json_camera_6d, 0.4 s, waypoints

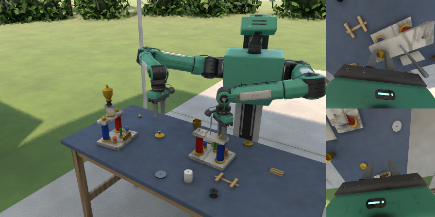R -19 21 1391, 3 91 42, -61 35 -71, 44. L 288 130 1370, 3 91 42, -33 -38 86, 24. Base. Camera 869, -3 -91 -42
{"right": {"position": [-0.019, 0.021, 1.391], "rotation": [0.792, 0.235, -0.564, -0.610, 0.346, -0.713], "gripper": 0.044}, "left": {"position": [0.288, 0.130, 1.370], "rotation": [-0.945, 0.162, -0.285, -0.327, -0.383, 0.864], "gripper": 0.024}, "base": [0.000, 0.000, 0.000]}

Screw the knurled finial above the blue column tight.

{"right": {"position": [-0.019, 0.021, 1.391], "rotation": [0.792, 0.235, -0.564, -0.610, 0.346, -0.713], "gripper": 0.044}, "left": {"position": [0.288, 0.130, 1.370], "rotation": [-0.933, -0.121, 0.338, 0.358, -0.397, 0.845], "gripper": 0.019}, "base": [0.000, 0.000, 0.000]}
